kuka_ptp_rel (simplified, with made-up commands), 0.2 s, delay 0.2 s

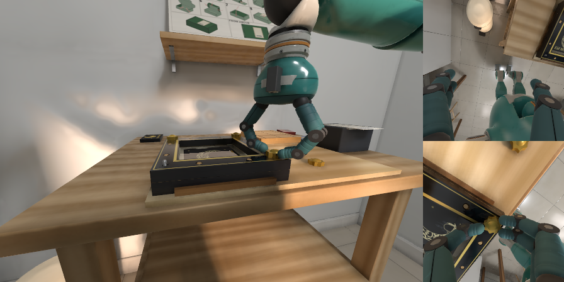R joints 87 84 -45 140 98 -94 -127, 354 -224 850, -1 0 -100, -90 -43 1, 22, tips 0 -23 130, 12 16 131, -12 15 131. L joints 149 83 -76 120 -50 103 -15, 359 192 1070, 0 0 -100, 0 -100 0, 126, tips 0 75 145, 12 -74 147, -12 -74 147. Torso joints 356. Base. Camera 178 -35 929, 91 -36 -22, -37 -93 0

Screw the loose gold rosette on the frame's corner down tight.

R: PTP_REL {A1 0.17, A2 0.17, A3 -0.20, A4 -0.05, A5 0.08, A6 0.29, A7 23.20}
R: GRIP(4.3)
R: SET_thumb({thumb_x 0.0, thumb_y 14.4, thumb_z -8.3})
R: SET_index({index_x 0.0, index_y -11.0, index_z -7.0})
R: SET_middle({middle_x 0.0, middle_y -10.9, middle_z -6.6})
